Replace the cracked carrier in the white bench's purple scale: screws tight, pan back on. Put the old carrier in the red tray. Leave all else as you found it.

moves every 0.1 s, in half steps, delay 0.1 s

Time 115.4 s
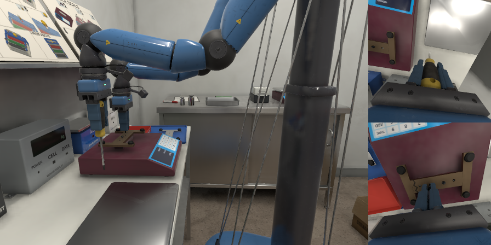C515 R442563460500600500493500400008e517501487 L441544401500600500493500400032e521494396

hold
R509486514
R518476535
R533486562
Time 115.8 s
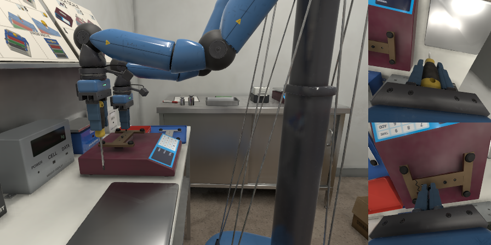C515 R443561462500600500493500400008e518502487 L441544400500600500493500400032e521494396

R546502586
R550510595
R548510596502502500500
R548512596502508500500
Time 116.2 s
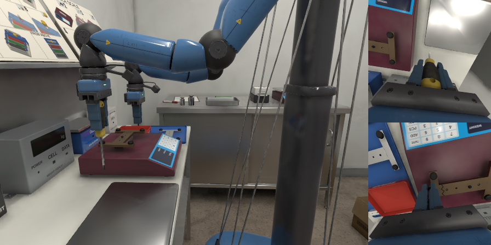C515 R453561481500600499493499400008e529507495 L441544401500600500493500400032e521494396

R548514594502518500500
R544516584502532500500
R539518571500546500500
R530518559500554500500
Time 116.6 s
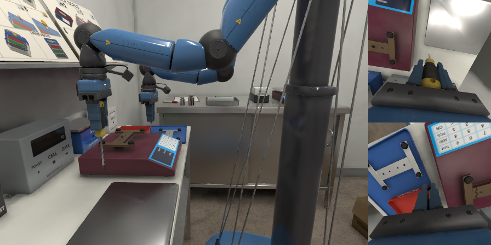C515 R464565502500600499469499405008e544509500 L441544401500600500493500400032e521494396

R523518548502556500500
R522518544502554500500
R522516542500554500500
R521516540500554500500
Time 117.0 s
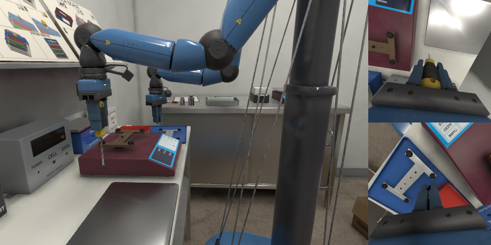C515 R468569511500600500437500422008e547510501 L441544401500600500493500400032e521494396

R524516542502554500500
R524516542502556500500
R522516542500556500500
R522516544500554500500
